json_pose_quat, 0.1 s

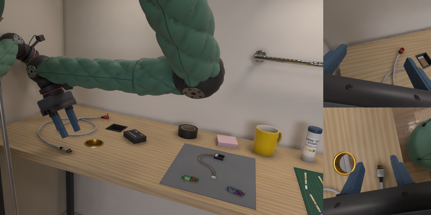R 543 70 859, 0 -48 -88, -100 1 0, 50. L 808 324 974, 75 -37 -54, -47 -88 -5, 110. Camera -111 -427 1200, 91 28 -29, 32 -94 9
{"right": {"position": [0.543, 0.070, 0.859], "rotation": [0.175, 0.682, -0.688, 0.175], "gripper": 0.050}, "left": {"position": [0.808, 0.324, 0.974], "rotation": [0.095, 0.850, -0.223, 0.468], "gripper": 0.110}}

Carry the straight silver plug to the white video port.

{"right": {"position": [0.541, 0.090, 0.850], "rotation": [0.163, 0.635, -0.731, 0.190]}, "left": {"rotation": [0.095, 0.850, -0.224, 0.468]}}
